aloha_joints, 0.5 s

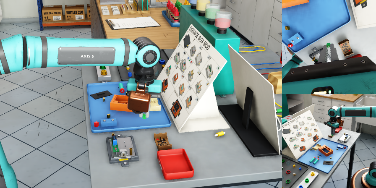R joints -13 -12 109 0 82 117, 519 111 81, 0 1 -100, 97 -24 0, 11. Camera 354 -1066 756, 11 89 -45, 99 -12 1
[-0.234, -0.213, 1.911, 0.006, 1.437, 2.049, 0.10]

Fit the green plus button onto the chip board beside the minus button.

[-0.037, -0.388, 2.045, 0.002, 1.483, 1.609, 0.00]
